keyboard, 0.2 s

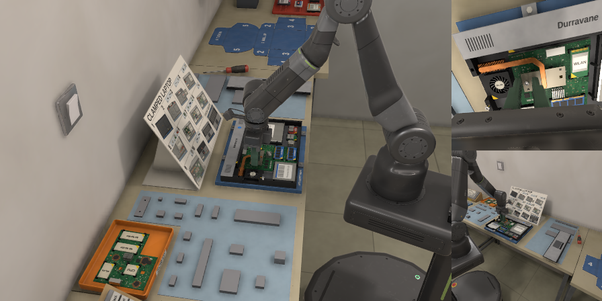R 71 898 1137, 0 100 0, 29 0 96, 17. Base. Camera 1744, -1 60 80, 100 2 0

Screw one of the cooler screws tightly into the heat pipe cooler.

> x17
